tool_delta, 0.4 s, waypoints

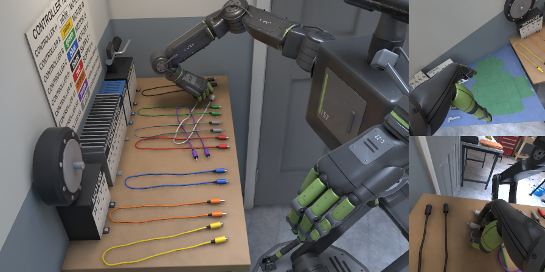R -32 760 1192, 13 91 40, 95 0 -30, 8, tips 18 30 106, 18 64 107, 6 43 74, -10 40 65, -22 39 59. L 167 402 336, 0 100 0, 96 0 26, 96, tips 15 12 123, 21 -106 124, 4 -106 125, -13 -107 122, -28 -104 102. Base. Camera 1634, -1 63 78, 100 2 0

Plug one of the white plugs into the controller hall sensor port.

R491500519500500500502t500498501i500502500m500500501r500500500l500500500 L500500500500500500500t500500500 B500500500
